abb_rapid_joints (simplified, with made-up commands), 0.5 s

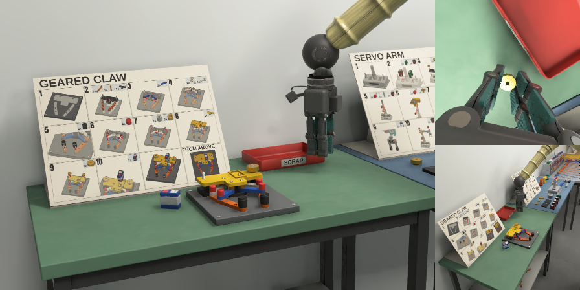R joints 128 38 22 96 -57 -50 22, 774 -384 821, 0 0 -100, 11 -99 0, 23. Torso joints 568. Base. Camera 55 869 1188, 62 -74 -24, -77 -63 -4
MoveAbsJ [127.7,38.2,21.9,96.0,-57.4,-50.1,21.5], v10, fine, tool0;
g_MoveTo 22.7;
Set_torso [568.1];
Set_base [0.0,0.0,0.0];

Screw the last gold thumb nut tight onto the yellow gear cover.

MoveAbsJ [123.1,35.3,34.4,93.6,-60.9,-57.3,-18.1], v300, fine, tool0;
g_MoveTo 0.9;
Set_torso [566.9];
